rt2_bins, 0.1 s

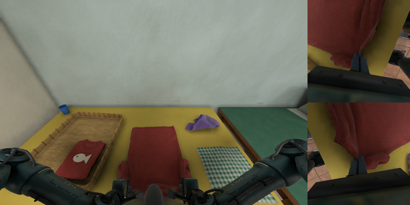R 276 -121 34, 48 14 -87, 87 -1 49, 3. L 270 107 36, 46 -17 -87, -88 0 -47, 3. Base. Head 0 35. Camera 117 0 610, 82 0 -57, 0 -100 0

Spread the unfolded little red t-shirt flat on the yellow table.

0 125 128 126 128 127 128 255 125 128 125 128 127 128 255 128 128 128 128 128
